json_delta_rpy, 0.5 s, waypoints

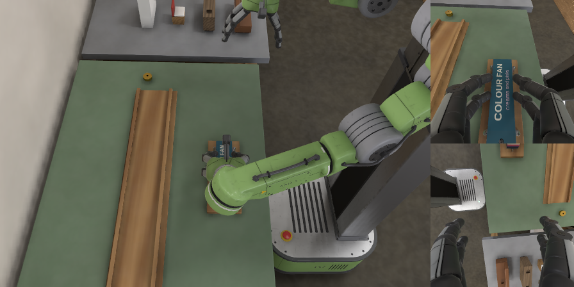R 344 -168 212, 10 9 -99, 99 -5 9, 126, tips 18 -74 147, 18 74 147, -18 74 147, -18 -74 147. L 421 145 69, -2 -69 -72, -100 2 1, 33, tips 18 25 147, 18 -25 147, -18 -27 147, -18 27 147. Base. Camera 476 651 931, -3 -55 -84, -100 2 3

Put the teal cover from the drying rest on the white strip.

{"right": {"position": {"x": 0.3, "y": 0.0, "z": -0.1}, "rotation": {"roll": 0.0, "pitch": -0.1, "yaw": 0.0}, "ring": {"ring_x": 0.0, "ring_y": 0.1, "ring_z": 0.0}}, "left": {"position": {"x": -1.4, "y": -1.5, "z": -3.5}, "thumb": {"thumb_x": 0.0, "thumb_y": 0.2, "thumb_z": 0.0}, "index": {"index_x": 0.0, "index_y": -0.2, "index_z": 0.1}, "middle": {"middle_x": 0.0, "middle_y": 24.0, "middle_z": -8.0}, "ring": {"ring_x": 0.0, "ring_y": -25.1, "ring_z": -8.0}}, "base": {"forward": 0.1, "left": 0.0, "turn_left": 0.0}}
